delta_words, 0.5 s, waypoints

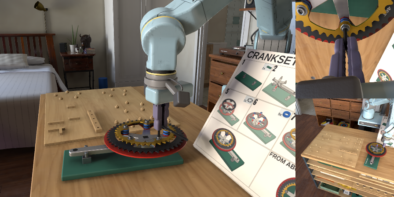R 29 213 514, 0 100 2, 83 -1 56, 4. Base. Camera 1156, 0 29 96, 100 -1 0

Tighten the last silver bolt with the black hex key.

R left 6 cw 57 close 4 B500500500
